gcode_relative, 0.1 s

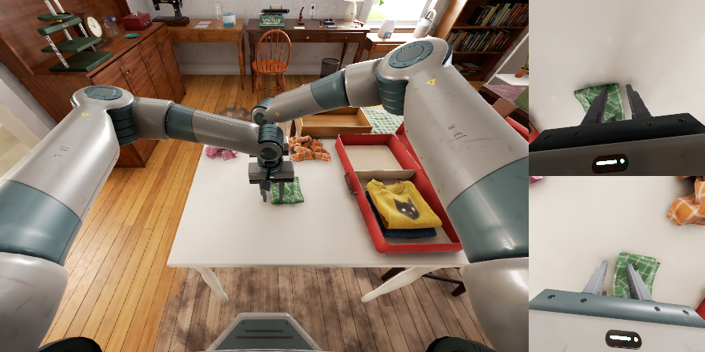R 630 -24 24, -9 -7 -99, 0 -100 7, 44. L 539 -30 24, 8 -7 -99, 0 100 -7, 44. Base. Head 0 48. Camera 136 0 588, 67 0 -75, 0 -100 0

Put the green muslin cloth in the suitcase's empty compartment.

G4 P0
